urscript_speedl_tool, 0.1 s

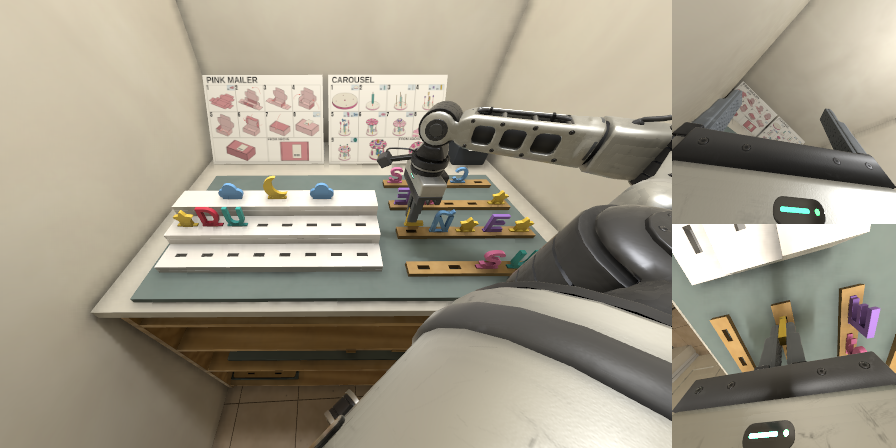R 179 352 396, 0 100 0, -1 0 100, 8. L -323 -329 196, -9 14 99, 81 -56 16, 110. Base. Head -38 44. Camera 434, 0 69 72, 100 0 0

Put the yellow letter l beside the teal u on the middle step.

speedl(in_tool([0.033, -0.002, -0.240, 0.00, 0.00, 0.00]), a=5) # right
rq_move(254) # right
speedl(in_tool([0.000, 0.000, 0.000, 0.00, 0.00, 0.00]), a=5) # left
rq_move(0) # left
set_base([0.000, 0.000, 0.00])
set_head([0.00, 0.00])
